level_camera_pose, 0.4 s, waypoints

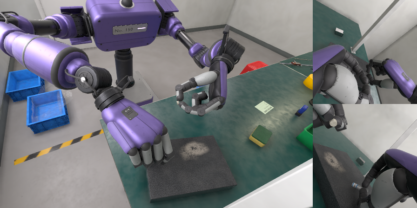R 43 515 237, 30 91 -29, 70 -41 -59, 0, tips 31 66 196, 32 95 197, 12 79 110, -18 75 97, -39 74 88. L 118 396 404, -91 33 -26, -35 -28 89, 0, tips 29 -66 196, 32 -95 199, 12 -79 109, -18 -76 97, -39 -73 88. Camera 590, 6 71 70, 100 -9 0
R511629309530591471570459441000t500500500i500500500m500500500r500500500l500500500 L530599351409533474465472589000t500500500i500500500m500500500r500500500l500500500

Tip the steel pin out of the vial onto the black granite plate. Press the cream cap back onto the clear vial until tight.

R511627310517591462575463445000t501514494i503484491r500501499l501500500 L529598351409533474465472589000t501487495i502512493l501500500
